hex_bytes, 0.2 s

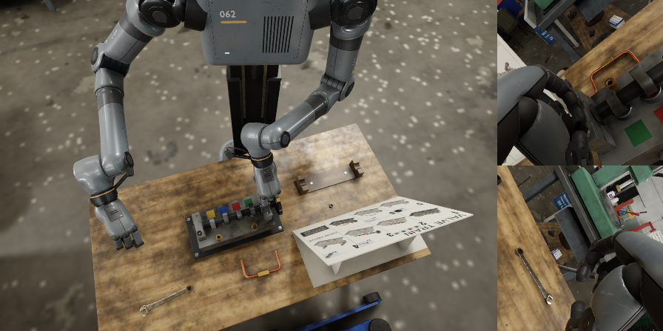R -339 825 161, -11 91 -39, 65 -23 -73, 11, tips 17 27 107, 26 66 109, 6 44 75, -13 40 66. L 44 881 313, 3 100 -2, -34 2 94, 2, tips 17 -32 107, 25 -56 109, 6 -45 63, -14 -43 56. Base. Camera 1819, 0 90 43, 100 0 0

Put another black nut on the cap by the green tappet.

800800800800800800E118008008008008008008008008008008008008017FE828800800800FFF800800800800800800800800800800800800800800800
